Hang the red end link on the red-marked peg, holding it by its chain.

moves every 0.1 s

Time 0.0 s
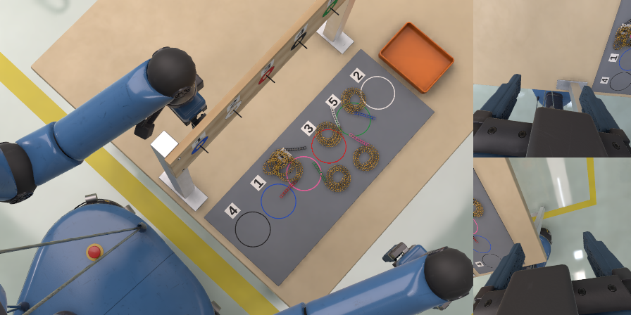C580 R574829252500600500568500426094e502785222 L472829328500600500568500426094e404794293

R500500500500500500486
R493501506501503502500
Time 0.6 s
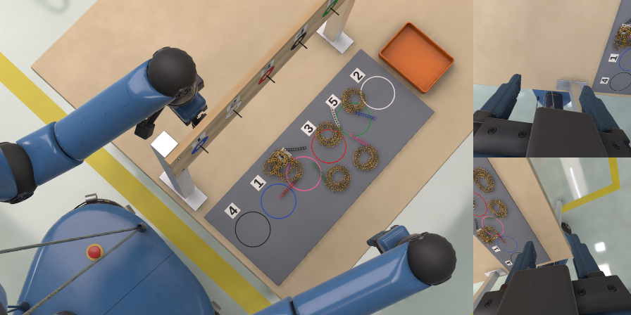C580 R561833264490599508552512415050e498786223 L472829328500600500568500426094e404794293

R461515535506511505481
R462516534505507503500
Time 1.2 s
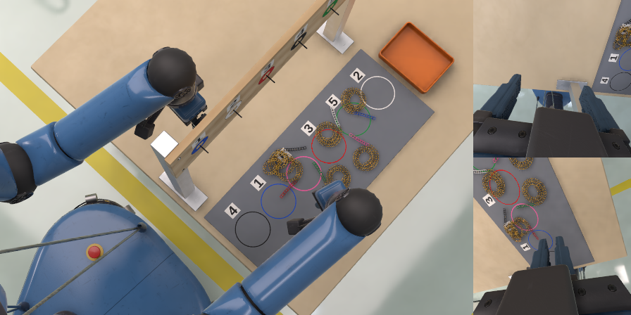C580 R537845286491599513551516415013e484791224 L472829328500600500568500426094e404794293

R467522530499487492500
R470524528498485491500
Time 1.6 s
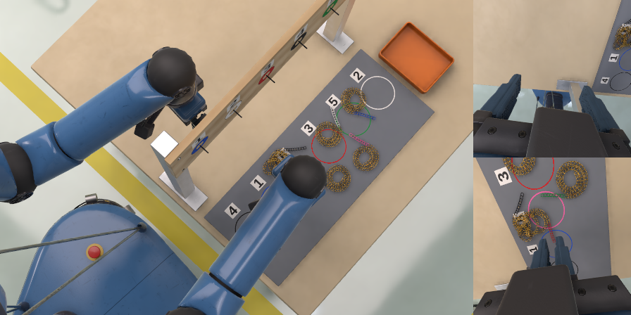C580 R524856298503600508570504429013e477792227 L472829328500600500568500426094e404794293

R489520510499490494500
R496512504500494496500
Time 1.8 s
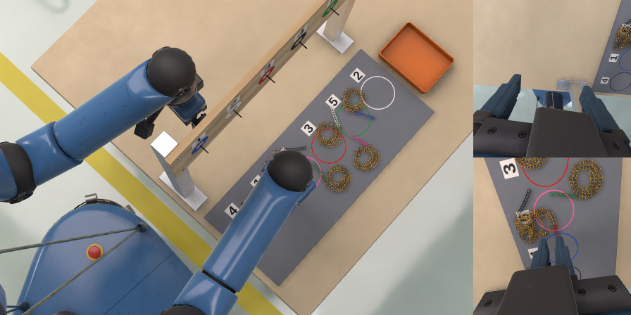C580 R522860300507599508574501433013e476792228 L472829328500600500568500426094e404794293

R499504501
hold
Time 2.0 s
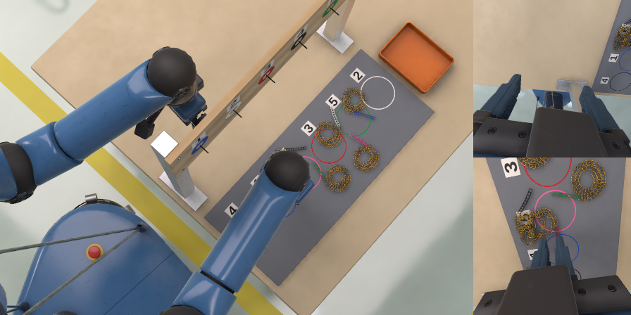C580 R522861300507599508575500434013e476792228 L472829328500600500568500426094e404794293

hold
R501501499
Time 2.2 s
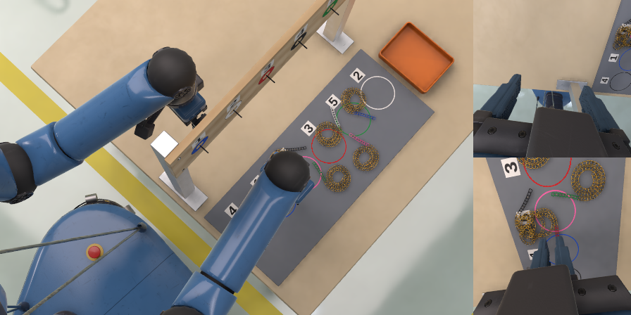C580 R522861300507599509575500434013e476792228 L472829328500600500568500426094e404794293

R502506498
R504511496
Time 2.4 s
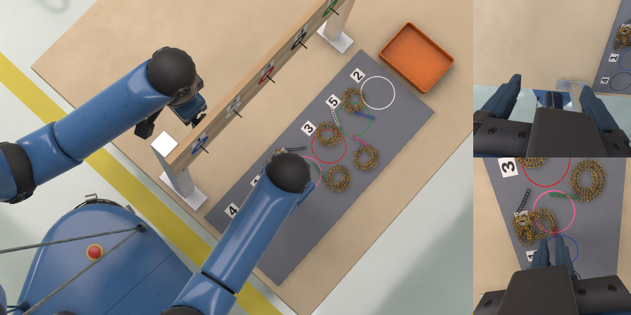C580 R523863299507599509575500434013e476792227 L472829328500600500568500426094e404794293

R504515496
R503518497500501500500
